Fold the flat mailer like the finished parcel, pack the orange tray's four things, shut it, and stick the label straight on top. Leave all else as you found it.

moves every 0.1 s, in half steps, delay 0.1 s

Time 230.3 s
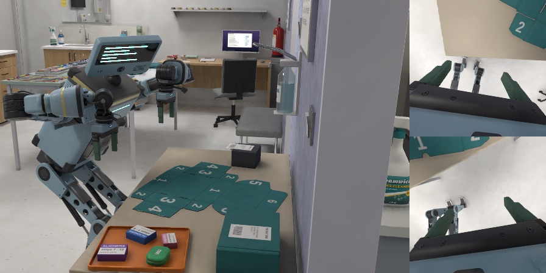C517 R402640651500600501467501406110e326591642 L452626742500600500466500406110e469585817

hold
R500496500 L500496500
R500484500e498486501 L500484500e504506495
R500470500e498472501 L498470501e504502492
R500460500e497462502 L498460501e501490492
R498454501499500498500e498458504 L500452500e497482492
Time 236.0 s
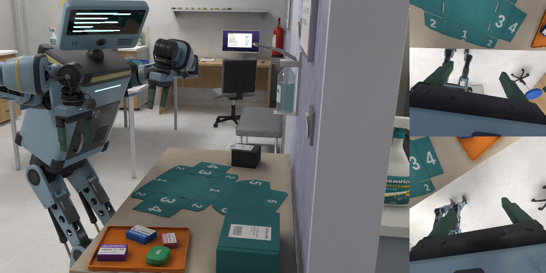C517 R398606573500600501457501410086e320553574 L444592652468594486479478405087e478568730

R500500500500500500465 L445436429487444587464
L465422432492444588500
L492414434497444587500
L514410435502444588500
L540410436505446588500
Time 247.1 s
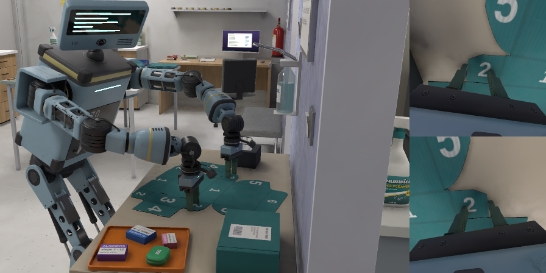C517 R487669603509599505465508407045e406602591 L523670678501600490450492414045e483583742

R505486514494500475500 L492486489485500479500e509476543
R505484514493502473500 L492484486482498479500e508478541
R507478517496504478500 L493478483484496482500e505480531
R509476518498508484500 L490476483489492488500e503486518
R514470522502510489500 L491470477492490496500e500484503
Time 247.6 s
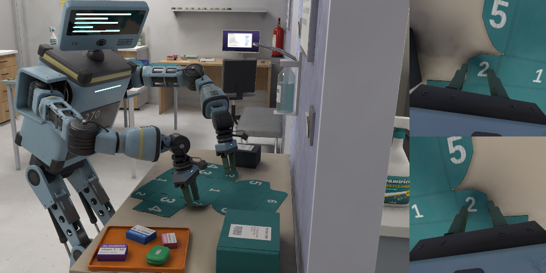C517 R488665604527596496461507408045e399602584 L523665677520596481453492412045e485577751

R513470525504508495500 L488470474496492501500e497482490
R514470529504504499500 L486472471497496502500
R514474532 L485474469
R515480534 L484480467
R514480529 L486480471
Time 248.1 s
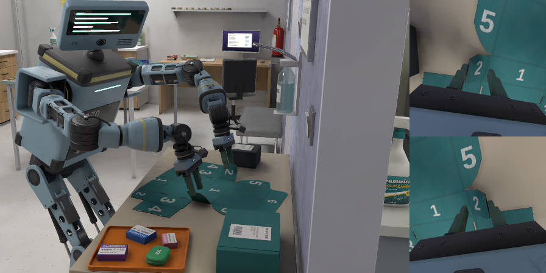C517 R491657610529596496457509410044e402599586 L520657671521596481457491410044e484573748

R513480528 L485480469
R513484528e517488513 L486484471
R515488531e519488516 L488488469
R515492531 L486492468497500500500
R514496532505500496500 L485498469494500502500
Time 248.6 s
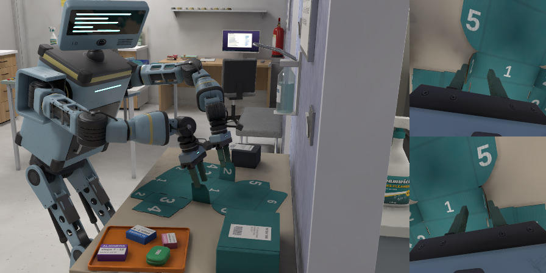C517 R494653618529596496457509410044e407596590 L516653663520596480457490410044e483572742

R515498531509500496500 L485500469491500504500
R515504531512500493500 L485504469489500505500e498508491
R515508531514500492500 L486508471486500505500e500508493
R513512528515500494500 L487512472485500506500
R512516526515500494500 L487516475484500509500
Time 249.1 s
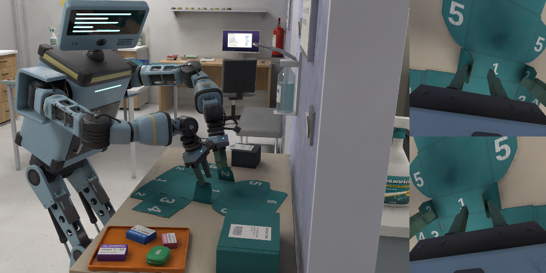C517 R498654627534594507458522412044e408600593 L512654654516594469458478412044e482575740

R509520523518500491500 L489520478482500509500
R509522518522500489500 L490522480478500511500
R508526514520500490500 L492526486478500511500
R505528511518500491500 L495528489482500509500
R504528505514500492500 L498530494485500506500
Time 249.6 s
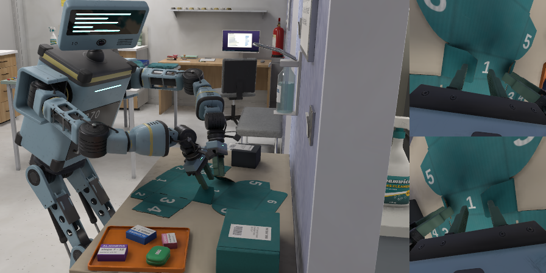C517 R501661632542588524461541418044e405608592 L510661650507588453461459418044e484584744

R500528500512500493500 L499528498489500505500
R500518500 L500518500492500503500
hold
R500504500 L500506500500500500500
hold
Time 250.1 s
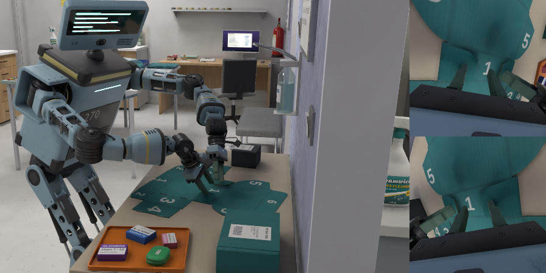C517 R501664632545585529462547420043e403611592 L510664649505585447462453420044e484589746

R499500498497500502500 L501500502504500499540
R495472489484500509500e512466496 L505472511517500493540
R488440474471500514500e520440493 L515442527529500486540e498426484
R481424457471500514500e512434486 L522426543529500486531e498418497
R473434450475496511500 L519432556526504488500
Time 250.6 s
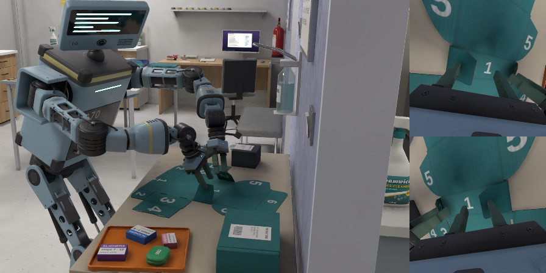C517 R498654626537592514459530414044e406601590 L512654655512592462459470414088e484576745

R479446471479484505500 L497446560528522492500
R488460504483466497500 L465460558531546495500
R495480526490450490500 L440480564532566499500
R494496536494442485500 L424496568531576502500e501480532
R491504542495438484500 L416510562528578504500e499484523
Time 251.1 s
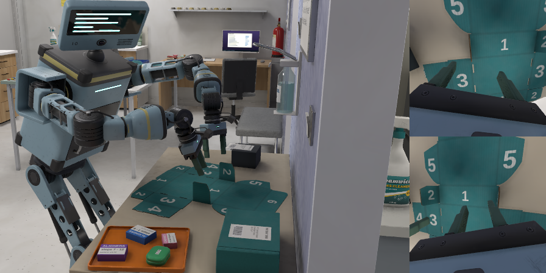C517 R494645627538591514494518402044e403596587 L502645672506599484422495437090e484566753

R491504542498436484500 L412516549525578504500e499488508
R491504542498436484500 L411524531520572500500e498494494
R491504542498436484500 L407536511514566499500e498504477
R491500542497438482500 L404542491509560498500
R488508541498438484500 L399552477505556496500
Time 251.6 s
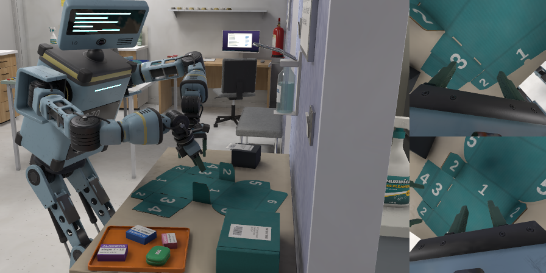C517 R492645639537586536553512416044e401600586 L477652679502600499400502499090e483565749

R488506541498436484500 L400554469502554496500
R488508538498438484500 L408554466499550496500e488524432
R489528533498448487500 L436554477499534498500e491526450
R491552524497462490500 L469548488500516500500e494528468
R495578514500478493500 L494536495
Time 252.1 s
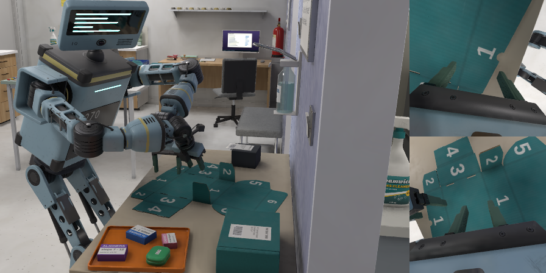C517 R488652648526582551588501453044e403607590 L457667672505600499407505535090e480573734

R499598506500492497500e499542518 L499524498498502501500
R500580500 L500514500
R499548498
R499530498
R500526500
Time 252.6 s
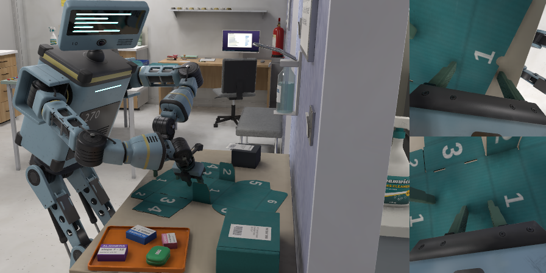C517 R488668649526581552590500456044e403614593 L457670672503600498407504536090e481575734

R500528500
hold
hold
R497530500 L508506497
R496532501 L514506495
R494534502 L520504493
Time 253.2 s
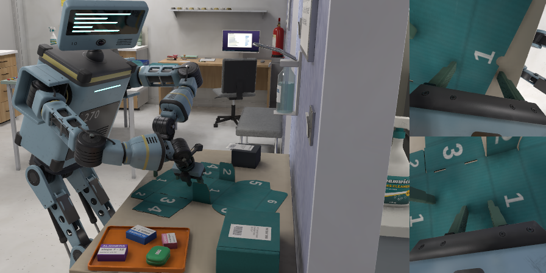C517 R488668649526581553590500456044e403615593 L457670672503600498407503537091e481575734

R492536503 L526502491499498496500
R491538504 L526502491
R489538505 L526502491
L526500491
L526500491
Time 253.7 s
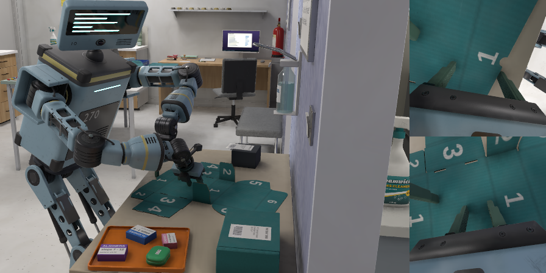C517 R488668649527580553590499456042e402615593 L458670671502600499407502537092e481576734

hold
hold
L526498491493496498500
L526494491489496498500
L526492491483498500500
R489540505 L521490492475498503500
